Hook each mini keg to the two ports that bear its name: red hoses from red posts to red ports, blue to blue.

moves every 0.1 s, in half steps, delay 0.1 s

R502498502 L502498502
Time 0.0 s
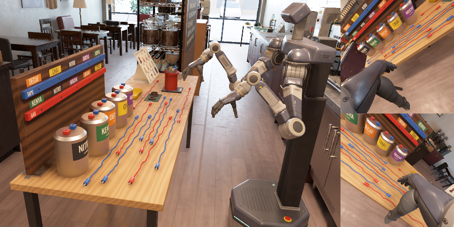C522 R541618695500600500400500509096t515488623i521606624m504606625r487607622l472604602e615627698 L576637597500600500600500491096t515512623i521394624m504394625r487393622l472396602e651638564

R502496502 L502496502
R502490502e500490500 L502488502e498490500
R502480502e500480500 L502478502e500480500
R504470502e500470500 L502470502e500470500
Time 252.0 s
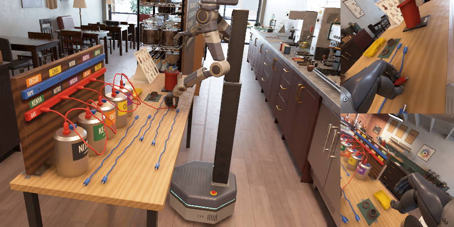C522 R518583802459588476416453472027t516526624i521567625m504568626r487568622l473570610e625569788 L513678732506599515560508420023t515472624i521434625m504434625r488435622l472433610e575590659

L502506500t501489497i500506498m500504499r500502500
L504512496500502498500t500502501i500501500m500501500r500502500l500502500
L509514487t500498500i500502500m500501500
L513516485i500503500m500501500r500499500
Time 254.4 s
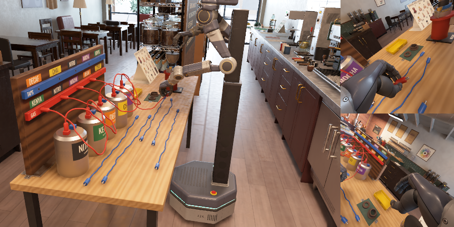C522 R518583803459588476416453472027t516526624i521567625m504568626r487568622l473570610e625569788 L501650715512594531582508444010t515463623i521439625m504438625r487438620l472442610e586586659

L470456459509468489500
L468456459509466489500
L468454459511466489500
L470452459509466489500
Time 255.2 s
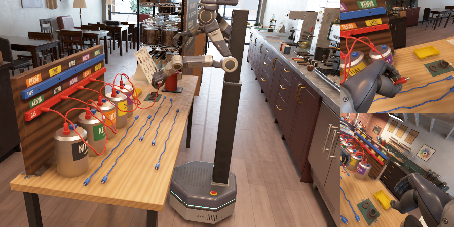C522 R518583803459588476416453472027t516526624i521567625m504568626r487568622l473570610e625569788 L487629697505587550600497494010t515463623i521438625m504438625r487438620l472442610e588586668

L470456461507466489500
L470458463507466491500
L470460463509466491500
L472462462509466491500
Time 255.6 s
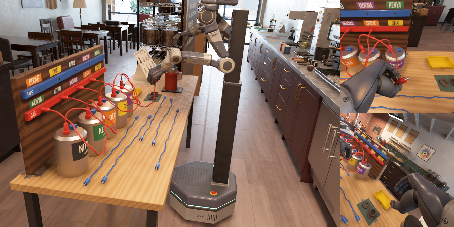C522 R518583803459588476416453472027t516526624i521567625m504568626r487568622l473570610e625569788 L481620690499584555598490517010t515463623i521438625m504438625r487438620l472442610e584588672

L475462464509464491500
L475464464509464493500
L473464466509466493500
L475464466509466491500
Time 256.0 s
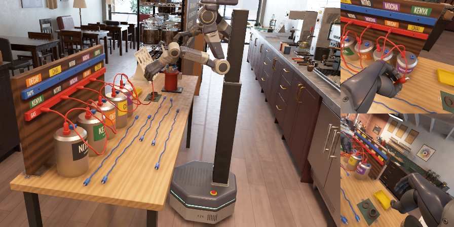C522 R518583803459588476416453472027t516526624i521567625m504568626r487568622l473570610e625569788 L474611681487579560587481545010t515463623i521438625m504438625r487438620l472442610e578591675

L475464466507464493500
L475466466507464493500
L473466468507466493500
L469466473507466493500
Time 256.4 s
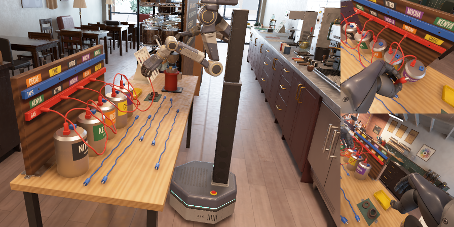C522 R518583803459588476416453472027t516526624i521567625m504568626r487568622l473570610e625569788 L468604674476577560573474563010t515463623i521438625m504438625r487438620l472442610e568594676

L470472479507470493500
L477480486506478495500
L487488493502488498500
hold
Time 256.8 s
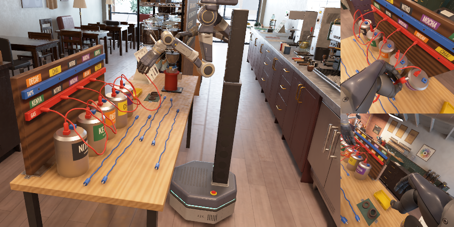C522 R518583802459588476416453472027t516526624i521567625m504568626r487568622l473570610e625569788 L461597669466575557555467577010t515463623i521438625m504438625r487438620l472442610e557596675

L502500498500498500500
hold
hold
hold
